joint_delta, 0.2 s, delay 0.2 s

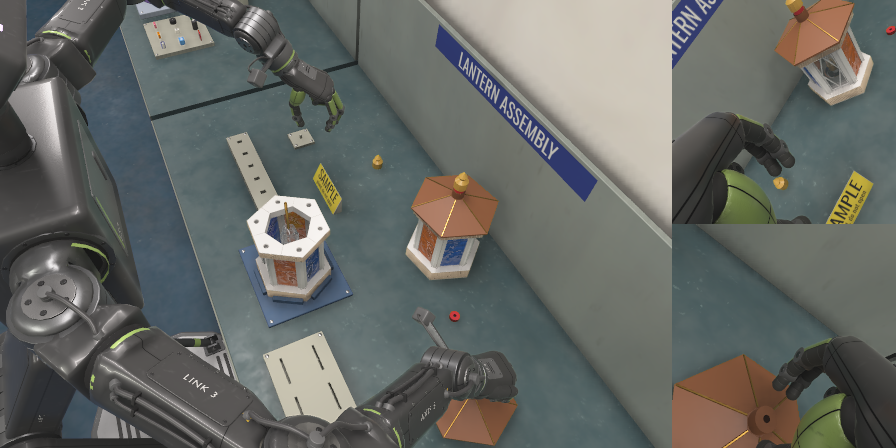R joints 90 57 -122 81 63 -27 49, 572 -393 840, 1 0 -100, 100 -4 1, 44, tips 15 17 125, 24 76 126, 7 76 125, -10 40 66, -21 40 59. L joints 104 55 -107 111 76 -50 33, 502 178 1009, 0 0 -100, -87 50 0, 44, tips 15 -17 125, 23 -75 125, 6 -76 125, -10 -40 66, -21 -39 59. Torso joints 444. Base. Camera 218 -588 1731, 24 56 -80, 92 -40 0

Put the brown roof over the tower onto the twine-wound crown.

R472489506480483518515500t500500500i500500500m500500500r500500500l500500500 L500500500500500500500501t500500500i500500500m500500500r500500500l500500500 B500500500
